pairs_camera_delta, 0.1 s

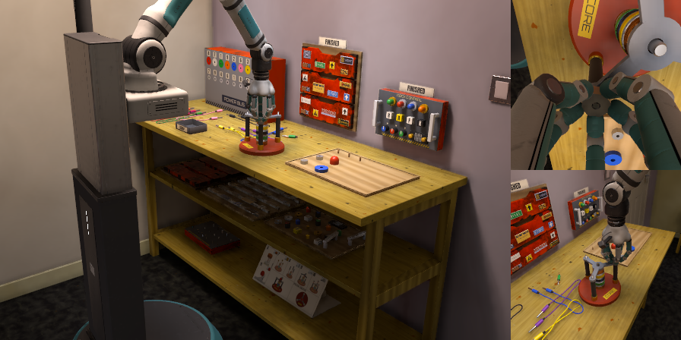R 21 -207 2142, -1 94 35, 97 10 -23, 22, tips 0 -18 147, 18 -5 147, 11 16 147, -12 16 147, -19 -6 147. Base. Camera 704, 1 -94 -35

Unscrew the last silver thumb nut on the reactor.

position x=+0 y=+0 z=+1 rotation rx=+0.2 ry=-25.3 rz=-9.3 grip=-15 thumb thumb_x=+0 thumb_y=+13 thumb_z=-7 index index_x=-17 index_y=+4 index_z=-9 middle middle_x=-9 middle_y=-13 middle_z=-8 ring ring_x=+11 ring_y=-13 ring_z=-9 little little_x=+15 little_y=+4 little_z=-8 | base forward=+0 left=+0 turn_left=+0.0
